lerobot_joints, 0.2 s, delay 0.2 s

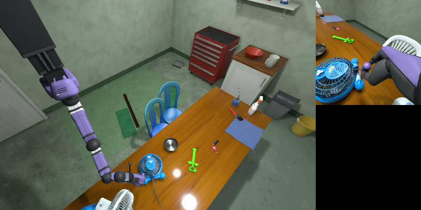R joints 10 46 41 -63 -47 37, 639 102 993, -20 39 -90, 92 40 -4, 1, tips 18 31 121, 16 63 122, 7 32 70, -8 28 65, -17 31 56. Torso joints 409. Base. Camera 967 -40 2238, -48 44 -76, 68 73 0
{"j1.pos": 10.3, "j2.pos": 46.5, "j3.pos": 41.4, "j4.pos": -62.9, "j5.pos": -46.8, "j6.pos": 37.4, "grip.pos": 2, "thumb_x.pos": 17.7, "thumb_y.pos": 31.1, "thumb_z.pos": 121.3, "index_x.pos": 15.6, "index_y.pos": 62.7, "index_z.pos": 122.3, "middle_x.pos": 6.6, "middle_y.pos": 32.5, "middle_z.pos": 69.9, "ring_x.pos": -8.1, "ring_y.pos": 28.5, "ring_z.pos": 64.6, "little_x.pos": -16.8, "little_y.pos": 31.1, "little_z.pos": 56.2, "t1.pos": 409.0, "forward.pos": 0.0, "left.pos": 0.0, "turn_left.pos": 0.0}

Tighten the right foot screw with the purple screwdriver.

{"j1.pos": 10.2, "j2.pos": 46.3, "j3.pos": 41.4, "j4.pos": -62.6, "j5.pos": -46.7, "j6.pos": 37.3, "grip.pos": 0, "thumb_x.pos": 21.1, "thumb_y.pos": 69.0, "thumb_z.pos": 100.3, "index_x.pos": 23.7, "index_y.pos": 23.7, "index_z.pos": 103.3, "middle_x.pos": 6.6, "middle_y.pos": 31.7, "middle_z.pos": 70.3, "ring_x.pos": -8.2, "ring_y.pos": 28.6, "ring_z.pos": 63.4, "little_x.pos": -16.4, "little_y.pos": 31.1, "little_z.pos": 57.0, "t1.pos": 409.0, "forward.pos": 0.0, "left.pos": 0.0, "turn_left.pos": 0.0}
